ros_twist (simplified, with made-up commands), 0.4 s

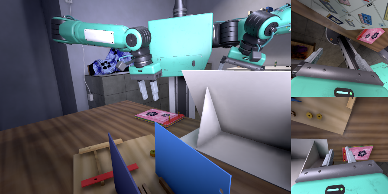R 464 -90 175, -18 10 -98, -40 -91 -2, 40. L 343 217 206, -40 -23 -89, -20 -92 33, 110. Base. Camera 1034 52 312, -94 -26 -23, -26 96 -7

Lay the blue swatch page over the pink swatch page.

right_twist: {linear: {x: 0.168, y: 0.016, z: 0.053}, angular: {x: 0.07, y: -0.25, z: 0.62}}
right_gripper: {position: 0.040}
left_twist: {linear: {x: 0.000, y: 0.000, z: 0.000}, angular: {x: 0.00, y: 0.00, z: 0.00}}
left_gripper: {position: 0.110}
cmd_vel: {linear: {x: 0.000, y: 0.000}, angular: {z: 0.000}}
